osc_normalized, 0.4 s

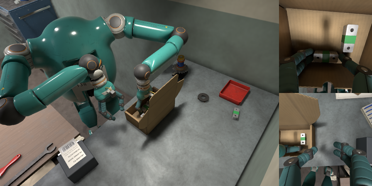R 413 37 1007, 36 12 -93, 33 -94 1, 41, tips 0 -30 146, 12 29 147, -12 29 147. L 356 203 873, 0 0 -100, 32 -95 1, 66, tips 0 43 146, 12 -40 147, -12 -40 147. Base. Camera 903 -45 1614, -64 26 -72, 47 88 -10

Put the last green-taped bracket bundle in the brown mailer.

[0.000, 0.000, 0.000, 0.000, 0.000, 0.000, 0.34, 0.000, 0.000, 0.000, 0.000, 0.000, 0.000, 0.000, 0.000, 0.000, 0.000, 0.000, 0.044, 0.000, 0.000, 0.000, -0.10, 0.000, -0.007, 0.000, 0.000, 0.000, 0.000, 0.000, 0.000, 0.000, 0.000, 0.000, 0.000]
